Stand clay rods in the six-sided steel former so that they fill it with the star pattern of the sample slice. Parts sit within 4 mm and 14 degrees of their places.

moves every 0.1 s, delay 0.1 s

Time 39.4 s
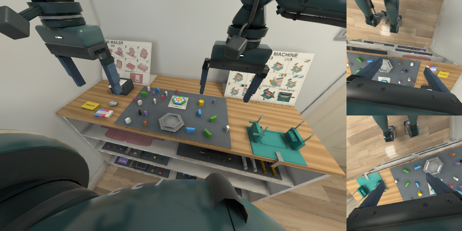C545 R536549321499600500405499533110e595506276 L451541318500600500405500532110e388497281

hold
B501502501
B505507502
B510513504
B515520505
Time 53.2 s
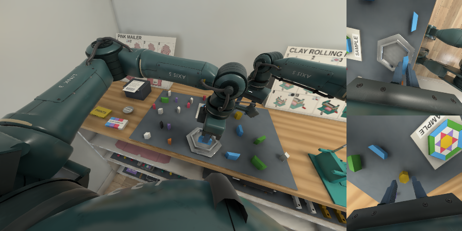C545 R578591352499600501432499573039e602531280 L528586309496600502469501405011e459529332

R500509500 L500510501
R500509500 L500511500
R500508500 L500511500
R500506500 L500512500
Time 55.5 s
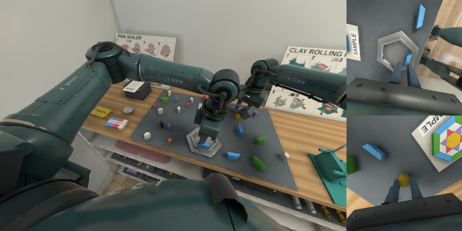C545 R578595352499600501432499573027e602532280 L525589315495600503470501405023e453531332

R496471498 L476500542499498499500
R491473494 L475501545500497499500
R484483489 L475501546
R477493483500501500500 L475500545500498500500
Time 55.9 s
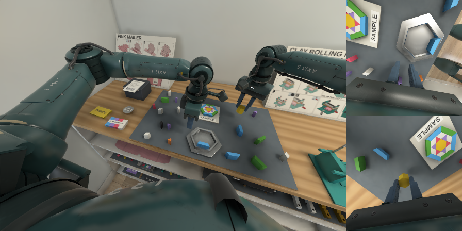C545 R576584350499600501432499573027e603527279 L514589334497600501474501403024e439533332

R472497480 L475500545500497500500
R470499478e502493497 L475500546500497499500
R469500478e500492498 L475500546500497499500
R468500477499501500500 L475500546500497499500
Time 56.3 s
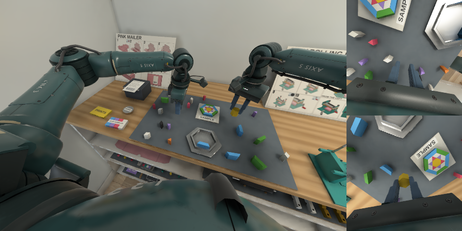C545 R563583341499600501432499574027e604524277 L503589354498600500478500402024e432534331

R468500477 L475501546500497499500
R469500478 L476502544
R469500478500500500500 L478504540500498500500
R469500478 L483506532500498500500
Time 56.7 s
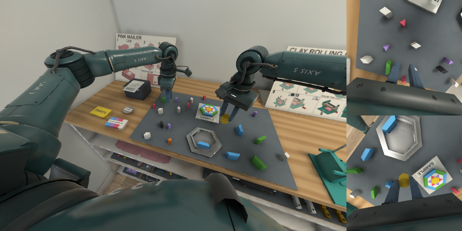C545 R549583331500600501433499574027e602522278 L492590374499600499481499402024e431535331

R469500478 L489506521501498500500
R471501479500501500500 L495503511
R472502480 L498501504
R478503484e490495505 L500500501
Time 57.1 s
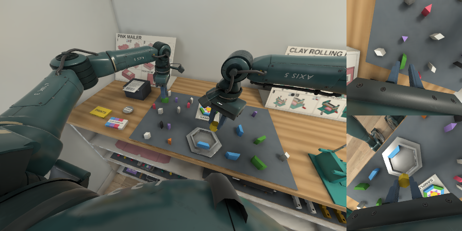C545 R536583321500600501434500575027e598520280 L488591382500600499484499401024e432536331

R486502490
R493501495
R497501498
hold
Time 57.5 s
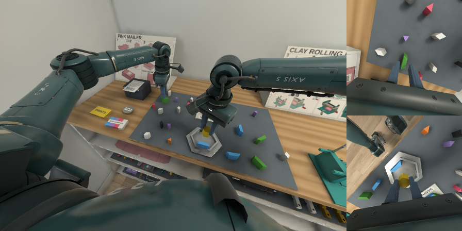C545 R530584317500600501434500575027e596519281 L488591382499600500484500401024e432536331

hold
hold
R500504500 L500505500
R500509500500500501500 L500510500
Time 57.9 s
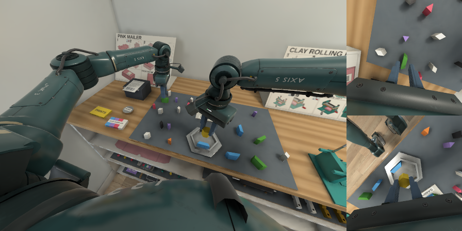C545 R530585317500600501434500575027e596520281 L488592382499600500484500401024e432537331

R500514500 L500512500
R500516500 L500510500
R499515500 L500507500
R500513500 L500504500500500500486
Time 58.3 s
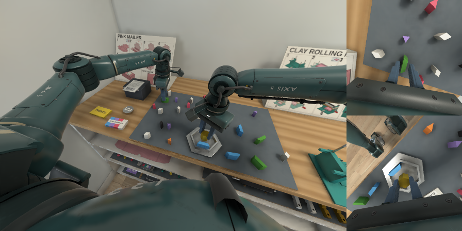C545 R530591317499600501434499575027e596523282 L488596382499600500484500401024e432539331

R500509500 L500502500
R500505500
hold
hold
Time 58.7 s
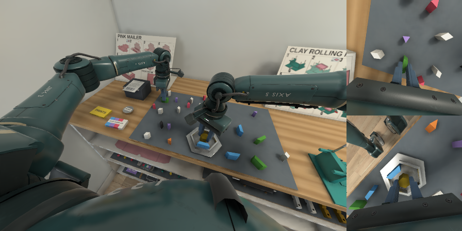C545 R530594317499600501434499575027e596524283 L488597382499600500484500401012e433539331

hold
hold
R500500500500500500505
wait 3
R500496500 L500495500
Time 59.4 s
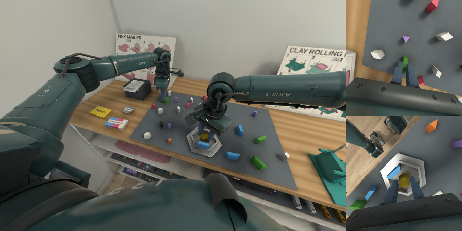C545 R530594317499600501434499575032e596524283 L488597382499600500484500401012e433539331

R500490500 L500487500
R502487501500499500500 L501478499
R506490502500497500500 L501471497500498500500
R514494504500494500492 L503474494500495500500e499485499
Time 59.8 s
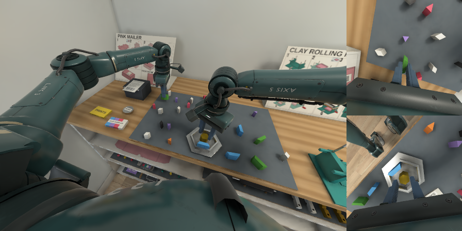C545 R531590318499600501432499573032e597523282 L488588381499600500485500401012e432535331

R523497506500490500500 L506483489500491500500
R529499508500486500500 L509492484500486500500
R533501509500484500500 L510497481500483499500
R535501510500483500500 L510499479500482499500
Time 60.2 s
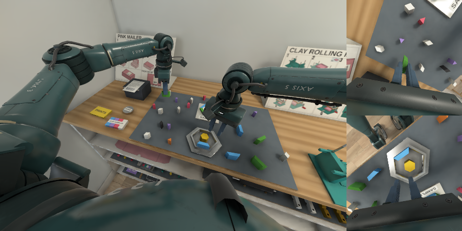C545 R543589321499600501419499559024e604524277 L492583375500600500504500400012e431532331

R535500510500483499500 L510500479499482500500
R535500510500483499500 L511500479499482500500
R535501510500483500500 L512500478500482500500
R534502510500484500500 L512500478500482500500
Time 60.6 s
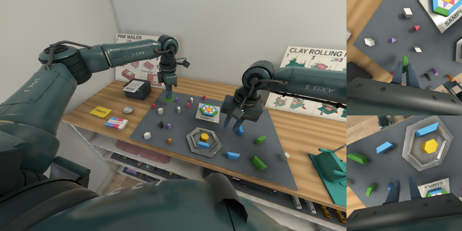C545 R559589325499600501407499536024e611527271 L496583365500600500531500405012e430532330

R531503509500485500500 L511500479500482500500
R525505507500488500500 L511500479499482499500
R516504505500492499500e503499496 L511500479499482499500
R509502503500496499500 L511500478500482500500
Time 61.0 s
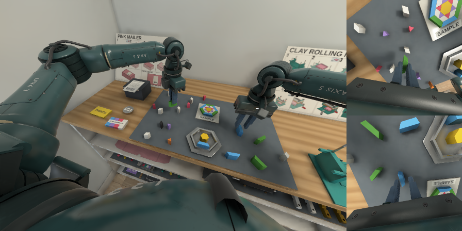C545 R570591329499600501402499518024e614528268 L501583356500600500556500417012e430531331

R503500501500498500500 L511500478500482500500e504493500
L511500479500482500500e504493500
L511500479500482500500
L511500479499482500500
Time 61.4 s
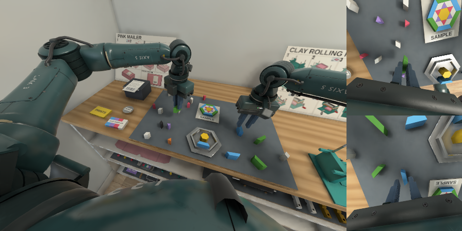C545 R571591329499600501401499517024e614528267 L506583346500600501577501436012e432529331

L511500479499482500500
L510500479500482500500
L511500478500482500500
L511500478500482500500
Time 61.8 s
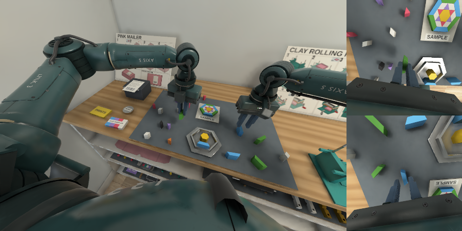C545 R571591329499600501401499517024e614528268 L511583337500600501591501460012e436528331

L511499479499482500500
L511500479499482500500
L511500479500482500500
L510500478500482500500
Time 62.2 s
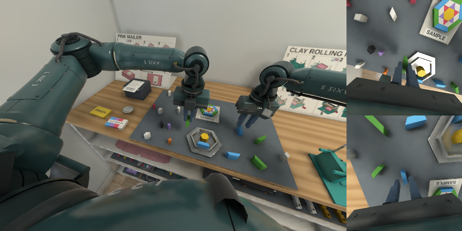C545 R571591329499600501401499517024e614528267 L516583327500600501599501486012e441526332

L510500479500482500500
L511501480500483500500
L510503481499484500500
L507503484499487500500
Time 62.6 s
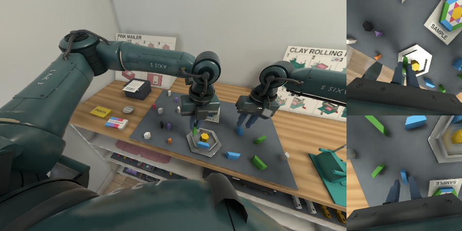C545 R571591329499600501401499517024e614528268 L520584318499600501599500512012e447525332

L505503490500492500500
L503502495500495500500
hold
hold
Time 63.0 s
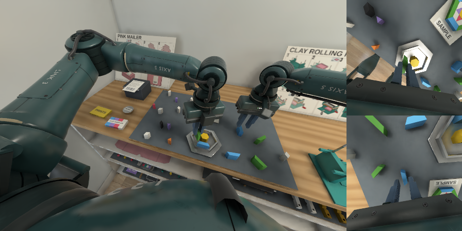C545 R571591329499600501401499517024e614528267 L522585316499600500598501521012e449525332

hold
R500504500 L500504500
R500507501 L500507500
R500509501 L500510500
R500509500 L500511500
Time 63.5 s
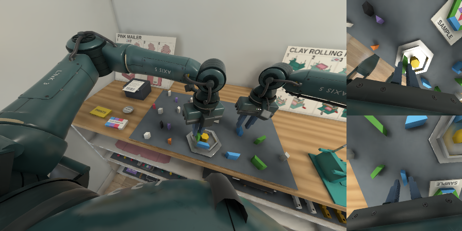C545 R571593329499600500401499517024e614529268 L522587316499600500598501521012e449527332

R500508500 L500511500
R500506500 L500511500
R500504500 L500511500
R500502500500500500486 L500510500
